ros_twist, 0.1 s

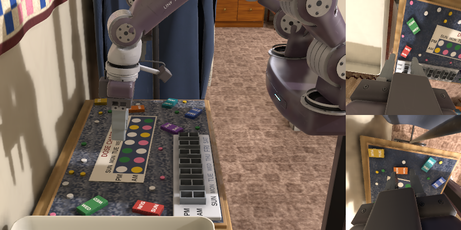R 553 -406 976, 5 -12 -99, -94 -33 -1, 31. L 541 267 1030, 9 1 -100, 0 -100 -1, 40. Base. Camera 430 1117 1466, 0 -90 -43, -100 0 0

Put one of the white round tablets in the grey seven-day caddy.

right_twist: {linear: {x: 0.002, y: 0.000, z: -0.077}, angular: {x: 0.00, y: 0.00, z: 0.00}}
right_gripper: {position: 0.031}
left_twist: {linear: {x: -0.009, y: -0.001, z: -0.075}, angular: {x: 0.00, y: 0.00, z: 0.00}}
left_gripper: {position: 0.040}
cmd_vel: {linear: {x: 0.000, y: 0.000}, angular: {z: 0.00}}
